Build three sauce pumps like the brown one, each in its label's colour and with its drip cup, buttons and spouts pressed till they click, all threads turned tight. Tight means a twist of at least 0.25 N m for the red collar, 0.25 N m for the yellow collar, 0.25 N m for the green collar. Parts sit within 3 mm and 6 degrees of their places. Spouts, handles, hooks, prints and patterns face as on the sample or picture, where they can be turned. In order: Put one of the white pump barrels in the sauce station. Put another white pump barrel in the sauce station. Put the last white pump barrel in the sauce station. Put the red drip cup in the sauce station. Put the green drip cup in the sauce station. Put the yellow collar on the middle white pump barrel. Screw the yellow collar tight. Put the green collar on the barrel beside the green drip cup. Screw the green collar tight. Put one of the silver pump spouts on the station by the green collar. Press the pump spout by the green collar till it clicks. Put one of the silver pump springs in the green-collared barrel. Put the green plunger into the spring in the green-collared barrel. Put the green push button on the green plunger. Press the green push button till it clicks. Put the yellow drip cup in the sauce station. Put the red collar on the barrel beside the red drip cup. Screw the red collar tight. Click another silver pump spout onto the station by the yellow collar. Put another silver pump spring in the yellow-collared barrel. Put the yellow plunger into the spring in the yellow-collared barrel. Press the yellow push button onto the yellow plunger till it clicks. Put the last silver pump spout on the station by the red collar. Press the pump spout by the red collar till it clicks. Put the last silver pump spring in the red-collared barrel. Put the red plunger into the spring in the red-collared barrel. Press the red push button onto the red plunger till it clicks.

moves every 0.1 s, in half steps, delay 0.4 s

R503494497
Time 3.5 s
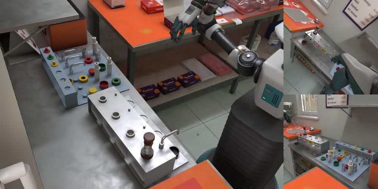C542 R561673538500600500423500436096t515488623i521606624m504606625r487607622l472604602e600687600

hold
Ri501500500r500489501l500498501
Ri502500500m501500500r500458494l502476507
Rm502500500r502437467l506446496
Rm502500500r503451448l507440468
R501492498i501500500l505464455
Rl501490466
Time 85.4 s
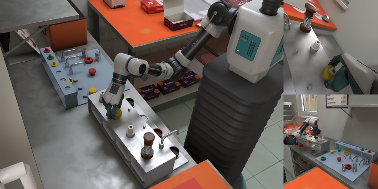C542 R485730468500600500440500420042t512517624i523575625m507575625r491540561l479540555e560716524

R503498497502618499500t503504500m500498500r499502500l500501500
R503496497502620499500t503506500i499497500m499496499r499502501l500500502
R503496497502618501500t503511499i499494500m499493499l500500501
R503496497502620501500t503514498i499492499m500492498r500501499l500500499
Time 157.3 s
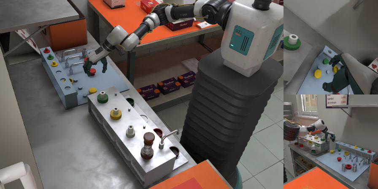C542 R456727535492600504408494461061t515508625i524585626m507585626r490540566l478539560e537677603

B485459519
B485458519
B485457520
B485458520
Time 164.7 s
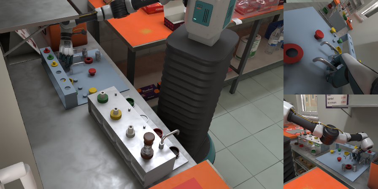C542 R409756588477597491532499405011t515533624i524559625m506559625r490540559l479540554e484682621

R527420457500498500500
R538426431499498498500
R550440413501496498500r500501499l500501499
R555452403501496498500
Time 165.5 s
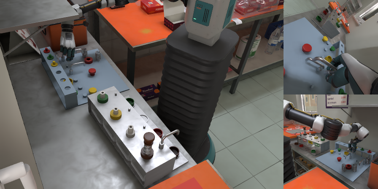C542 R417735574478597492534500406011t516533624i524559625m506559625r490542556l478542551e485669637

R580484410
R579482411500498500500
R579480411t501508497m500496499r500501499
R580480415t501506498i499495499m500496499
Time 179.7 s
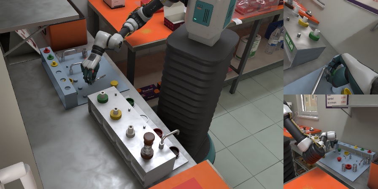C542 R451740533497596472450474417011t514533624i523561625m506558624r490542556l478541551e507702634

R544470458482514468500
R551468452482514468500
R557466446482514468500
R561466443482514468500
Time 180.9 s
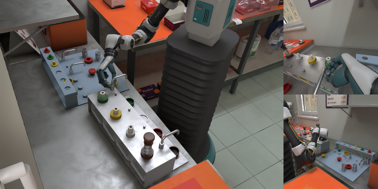C542 R480724507541565436417497444011t514533624i523561625m506558625r490543556l478541551e525719614

hold
hold
hold
R504498499
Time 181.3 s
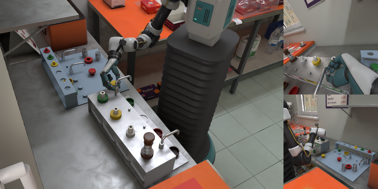C542 R482724504543561434416500445011t514533624i523561625m506558625r490543556l478541551e527720613

Rt504514495i498490496
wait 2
R502496499505502503500
R502496499512502505500
R501494498519502507500
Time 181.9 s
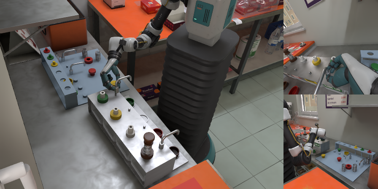C542 R482724504543561434416500445011t514533624i523561625m506558625r490543556l478541551e527720613

R499494498523502508500
R499496498521502509500
R502496499514502506500
hold
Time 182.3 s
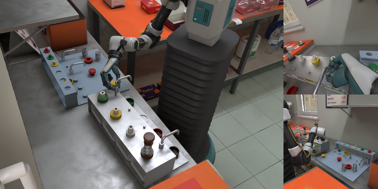C542 R482724505541567438416501446011t514533624i523561625m506558625r490543556l478541551e529721609

R502496499502500501500
hold
hold
R501502498501496504500
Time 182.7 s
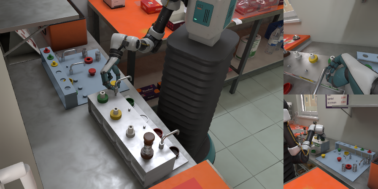C542 R482724505537575445415503448011t514533624i523561625m506558625r490543556l478541551e530722602

R501506496500494506500
R501510498
R502516499501498502500
R502518499
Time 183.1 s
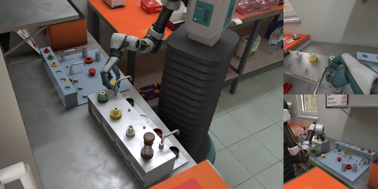C542 R482725505537576446416502446011t514533624i523561625m506558625r490543556l478541551e530722602

R502516499
R502510499
hold
hold
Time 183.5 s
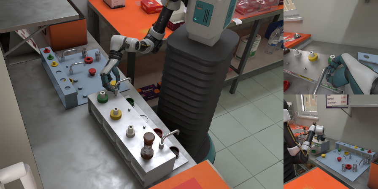C542 R482728504536576447417501445011t515533624i523561625m506558625r490543556l478541551e531723602

hold
R502500499t501507498i500495498m500498499
R502502499t501500500i500499500m500499500
Rt500498500i500502500m500502500
Rt500496500i499504500m500505500
Rt500492500i500508500m500511500r500499502l500499501
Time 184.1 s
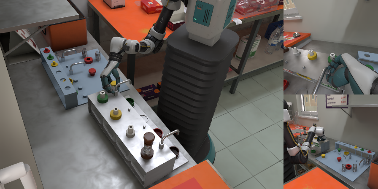C542 R482730505536576447417501445011t515533624i523561625m506558625r490543556l478541551e532723602

Ri500506500r500498504l501497503
Rr500499503l501498505
Rm500503501r500499506
Ri501500500l500500502
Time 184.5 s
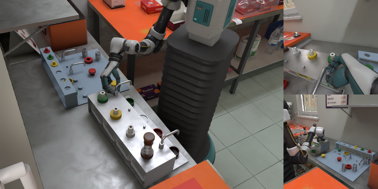C542 R482730505536576447417501445018t514529624i523564625m506561625r490543556l478541551e532723603

R499490504r500499505l500500502
R492478515501498502500r500500502
R487466520500492508500t501503500m500498499r500500502l501500503
R490460515502484516500t501510498i499496499m500495498r500500499l501500501
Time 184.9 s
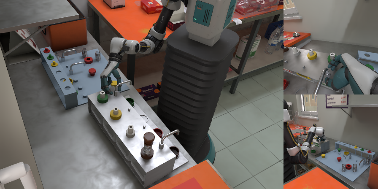C542 R482730505536576447417501445031t514524624i523569625m506569625r490541562l479539556e532723603

R493458506504476520500t501503500i499499500m500498500r500500501l500500502
R498458499505472524500t501509498i499495499m500495499r500500498l500501499
R500460494505472526500t500501500i500500501m501500500r500500501l500500501
R502466493505472524500t501509498i500496499m500496499r500500498l500500499
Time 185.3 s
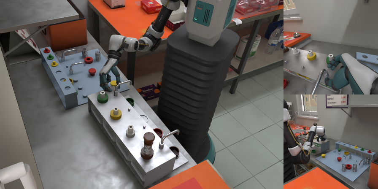C542 R479726508535578448419498442029t515525624i524569625m506569625r490540566l479539558e525720608

R504468493505470524500t499494502i501502501m500503502r500500501l500500501
R504470493507470523500
R506472492506468521500m500503501
R509474489506468521500
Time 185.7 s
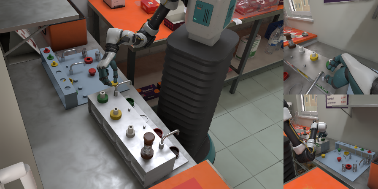C542 R478718508531585457432488428018t516532623i523566625m506565624r490540565l479539559e518717607

R511480488508468521500
R513484488508468521500
R511488488507468519500
R510490491509468518500
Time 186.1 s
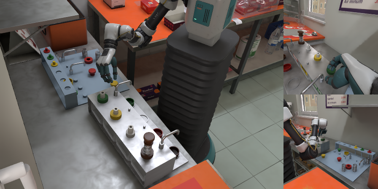C542 R479713507525591466452482414025t515527625i524567626m506567626r490540566l478539559e513715602

R509492493509468518500
R510496493509468518500
R509498493511468516500
R509498493511468516500
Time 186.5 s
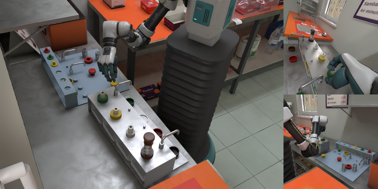C542 R481711505519595476476481405025t515527625i524567626m506567625r490540566l478539559e512714594

R509500493511466516500
R510506493510466514500
R509512493512466511500
R509522493512466511500
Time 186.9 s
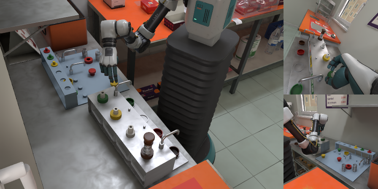C542 R482711504511598487500487401025t515527625i524567626m506567625r490540566l478539559e511713586

R507530494509470510500
R507536494506476507500
R504530499503486503500
R502514501502494501500
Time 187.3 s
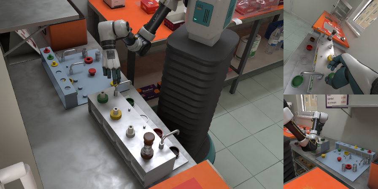C542 R483713503504600496525495403025t515527625i524567626m506567625r490540566l478539559e513712577

R502500501
R504496499500500500500
hold
R504498499
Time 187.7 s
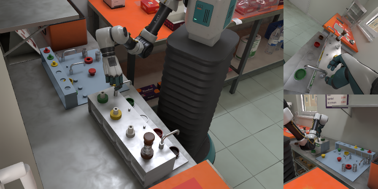C542 R483720503500600500539500408025t515527625i524567626m506567625r490540566l478539559e515713575

R502510501500498500500
R502520501t500501500i500499500m500499500
R502528501500498500500
R504524501t500507500i500494500m500495500
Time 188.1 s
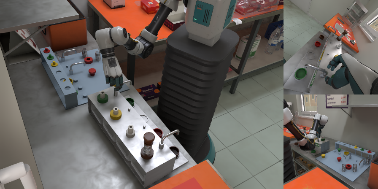C542 R483720503500600500539500408025t515527625i524567626m506567625r490540566l478539559e515713574

R504516499t500506500i500494500m500495500
Rt500506500i500494500m500495500
Rt500505500i500494500m500495500
R502498501t500499500m500495500
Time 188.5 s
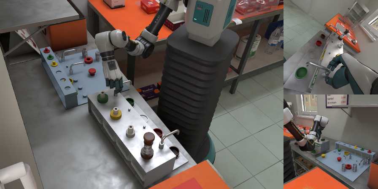C542 R483726503500600500540500409021t515529625i524565626m506566626r490540566l478539559e517714576

Rt501505498i499497499m500498499
Rt501508497i499498498m500499498r500500498l501500498
Rt501510498i499497499m500498499r500500497
Rt501508498i499496499m500497499l501500498
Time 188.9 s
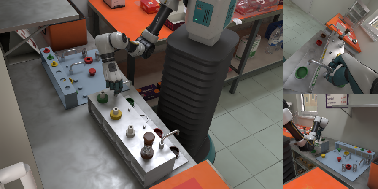C542 R483727503500600500540500409010t515534625i524558626m506559626r490540566l478539559e517714576

Rt501508498i499496499m500496499r500501498l500501498
Rt501509497i499495498m500495498r500501498
Rt501510497r500501498l500501498
R502498499500502500500t501511496m500494497r500501497l500500498
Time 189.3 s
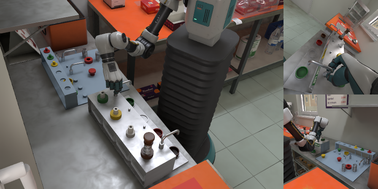C542 R483727503500600500540500409005t515537624i523557625m506559625r490540563l479539557e517714576

R502498499500506500500t501512496i499495498l500500498
R502498501500508500500t501513496m499493497
R504498501t501512496r500501498l500501498
Rt502514495i499493498m499492496r500501498
Rt502516494i499492497m500491496r500501498l500501498
Rr499500498
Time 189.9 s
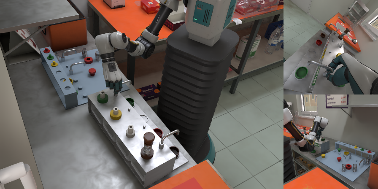C542 R483727503500600500538500408004t515538624i523556625m506559625r490542559l478540554e517714576

R502500499t502517493i498492497m500490495
R502502499r500500499
R502506499
R502510499
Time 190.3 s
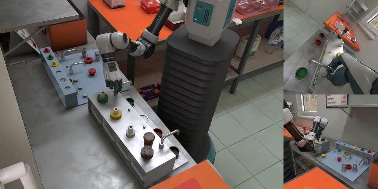C542 R483726503500600500537500407003t515538624i524556625m506559625r490543557l478541552e518715576

R502514501
hold
hold
R504512499
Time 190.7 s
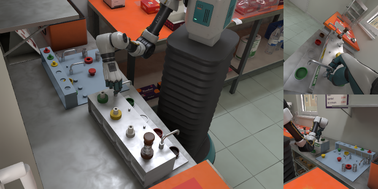C542 R483727503500600500537500407003t515539623i523556625m506559625r490543556l478542551e518715576

hold
hold
R504502499t501509497i499496499m500495498
R504494499t500501500i500501500m500501500
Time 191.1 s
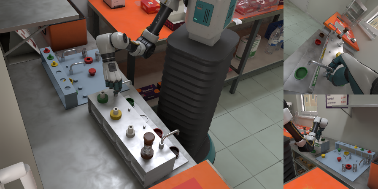C542 R483727503500600499537499407004t515538623i523555625m506558625r490543556l478542551e518715577

R504492499t500498500i500502500m500502500
Rt500496500i500504500m500504500
Rt500491500i500511500m500508500r500499502l500499501
Rt501490500r500499504l500499504
Rt501494500l500499503
Rr500499506l501499505
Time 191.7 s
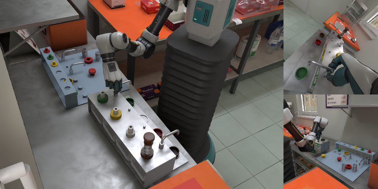C542 R483727503500600500537500407008t514535624i523557625m506560625r490543556l478542551e518715576

Rl501499504
R502496501i501500501m501500501r500499505l501499504
R502492501r500500502l500500502
R502472501r500500501l500500501
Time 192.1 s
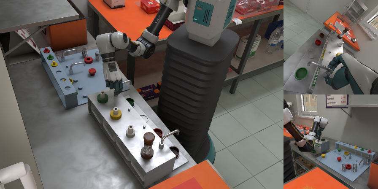C542 R483726503500600500537500407025t515526624i523567625m506567625r490542560l478540555e518715576

R502450501t500494501i500507500m500507500
R497434505t500491501i500509500m500509500
R492432515
R475446536500496500500t500496500
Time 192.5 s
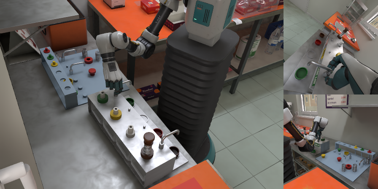C542 R483726503500600500537500407026t515526624i524567626m507567626r490541565l478539559e517714576

R461468561500494500500
R448490581500490500500
R443506591500488500500
R440518594500486500500
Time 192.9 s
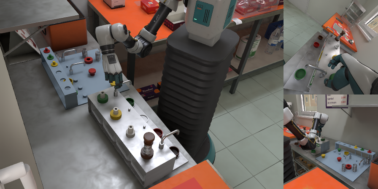C542 R482713505500600500537500407042t515518625i524576626m507576626r490541566l478539559e509710577

R443524593500486500500
R445530591500484500500
R445534591500482500500
R442536589500482500500
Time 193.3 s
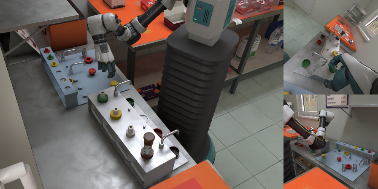C542 R470713521500600500544500410043t515518625i524576626m507576626r490541566l478539559e493700603

R440536590500482500500
R442536589500480500500
R445534593500480500500
R452530595502482499500
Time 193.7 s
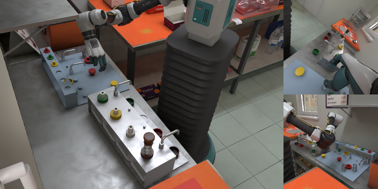C542 R458719540500600500554500416043t515518625i524576626m507576626r490541566l478539559e487686623

R456528600502484499500
R465526604500486500500
R470524606500488500500
R474520607501490502500
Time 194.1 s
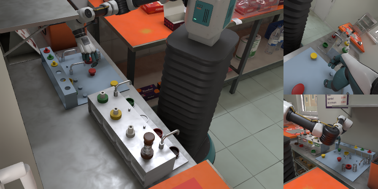C542 R445727558500600500565500424043t515518625i524576626m507576626r490541566l478539559e485678629

R479520610501490502500
R483518609501490502500
R486518610502492499500
R488522610502494499500
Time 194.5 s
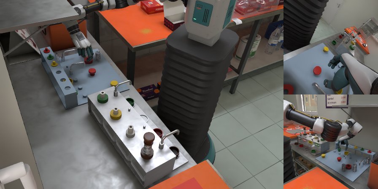C542 R437733579501600499572499430043t515518625i524576626m507576626r490541566l478539559e484670635

R489526601500496500500
R495528578
R499526554
R503516526
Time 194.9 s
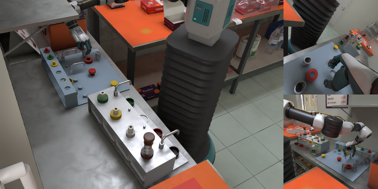C542 R432738602500600499576500435043t515518625i524576626m507576626r490541566l478539559e484667637

R506504507502500501500
R506496498
hold
hold
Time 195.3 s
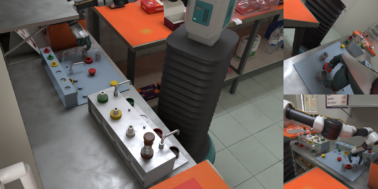C542 R430744617500600499576499435043t515518625i524576626m507576626r490541566l478539559e484671634

R507508496
R509520493502500499500t500507500i500493500m500493500
R507526494i500489500m500489500
R505522496t500506500i500493500m500494500
